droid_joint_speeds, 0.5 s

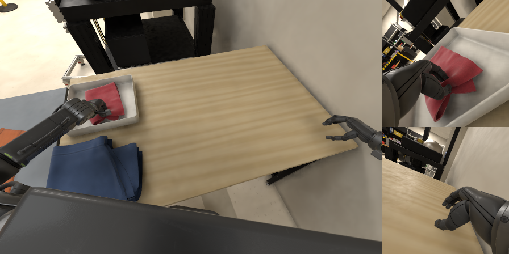R joints -8 57 11 83 112 -49 -44, 485 -446 102, 26 44 -86, 91 20 37, 37, tips 13 15 105, 17 64 106, 4 64 106, -11 64 102, -23 66 92. L joints 0 62 -17 101 24 -51 56, 489 449 29, 10 5 -99, -91 -39 -11, 12, tips 14 -34 101, 17 -57 104, 3 -60 104, -10 -59 102, -23 -60 91. Torso joints 747. Base. Head 8 58. Camera 120 9 603, 52 7 -85, 14 -99 0

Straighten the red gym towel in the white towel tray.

[0.00, 0.00, 0.00, 0.00, 0.00, 0.00, 0.00, 0.54, 0.000, 0.000, 0.000, 0.000, 0.000, 0.000, 0.000, 0.000, 0.000, 0.000, 0.000, 0.000, 0.000, 0.000, 0.000, 0.00, 0.00, 0.00, 0.00, 0.00, 0.00, 0.00, 0.76, 0.000, 0.015, 0.004, 0.000, -0.006, 0.003, 0.000, 0.000, 0.002, 0.000, 0.005, 0.000, 0.000, 0.006, 0.000, 0.000, 0.000, 0.000, 0.000, 0.00, 0.00]
